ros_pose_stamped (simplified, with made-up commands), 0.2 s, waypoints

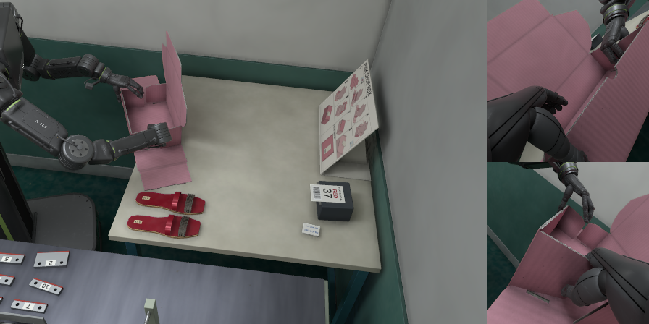R 522 -112 832, -14 20 -97, 8 98 19, 0, tips 9 39 103, 18 45 106, 3 50 107, -11 39 102, -23 41 92. L 468 106 883, 35 -13 -93, -86 34 -37, 81, tips 13 11 103, 18 -89 104, 3 -89 105, -10 -90 102, -24 -88 86. Base. Camera 477 -1431 2045, 22 67 -71, 97 -25 6
right_pose: {position: {x: 0.5224, y: -0.1123, z: 0.8322}, orientation: {x: -0.032, y: -0.992, z: -0.099, w: 0.075}}
right_gripper: {position: 0.0000}
right_thumb: {thumb_x: 0.0090, thumb_y: 0.0393, thumb_z: 0.1025}
right_index: {index_x: 0.0176, index_y: 0.0452, index_z: 0.1059}
right_middle: {middle_x: 0.0032, middle_y: 0.0504, middle_z: 0.1068}
right_ring: {ring_x: -0.0108, ring_y: 0.0389, ring_z: 0.1024}
right_little: {little_x: -0.0234, little_y: 0.0409, little_z: 0.0921}
left_pose: {position: {x: 0.4681, y: 0.1057, z: 0.8827}, orientation: {x: -0.553, y: 0.811, z: -0.156, w: 0.109}}
left_gripper: {position: 0.0806}
left_thumb: {thumb_x: 0.0128, thumb_y: 0.0107, thumb_z: 0.1032}
left_index: {index_x: 0.0180, index_y: -0.0890, index_z: 0.1042}
left_middle: {middle_x: 0.0029, middle_y: -0.0894, middle_z: 0.1047}
left_ring: {ring_x: -0.0100, ring_y: -0.0902, ring_z: 0.1018}
left_little: {little_x: -0.0237, little_y: -0.0877, little_z: 0.0859}
base: {forward: 0.0000, left: 0.0000, turn_left: 0.000}

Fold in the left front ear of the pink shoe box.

right_pose: {position: {x: 0.5217, y: -0.1127, z: 0.8325}, orientation: {x: -0.033, y: -0.991, z: -0.100, w: 0.085}}
right_gripper: {position: 0.0002}
right_thumb: {thumb_x: 0.0196, thumb_y: 0.0758, thumb_z: 0.0755}
right_index: {index_x: 0.0157, index_y: 0.0196, index_z: 0.0916}
right_middle: {middle_x: 0.0042, middle_y: 0.0334, middle_z: 0.0984}
right_little: {little_x: -0.0231, little_y: 0.0409, little_z: 0.0921}
left_pose: {position: {x: 0.4741, y: 0.1057, z: 0.8821}, orientation: {x: -0.553, y: 0.811, z: -0.155, w: 0.109}}
left_thumb: {thumb_x: 0.0129, thumb_y: 0.0106, thumb_z: 0.1034}
left_index: {index_x: 0.0182, index_y: -0.0886, index_z: 0.1044}
left_middle: {middle_x: 0.0029, middle_y: -0.0892, middle_z: 0.1047}
left_ring: {ring_x: -0.0108, ring_y: -0.0901, ring_z: 0.1025}
left_little: {little_x: -0.0237, little_y: -0.0878, little_z: 0.0860}
base: {forward: 0.0000, left: -0.0001, turn_left: 0.000}
